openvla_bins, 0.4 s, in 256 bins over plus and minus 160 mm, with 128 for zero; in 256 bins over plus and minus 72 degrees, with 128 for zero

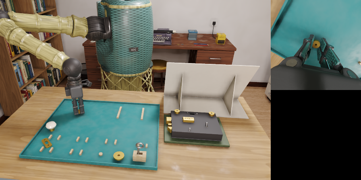R -289 98 1108, 0 88 48, 37 44 -82, 21. Base. Camera 641, 0 -88 -48

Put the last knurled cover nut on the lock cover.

132 124 123 128 127 128 0 128 128 128
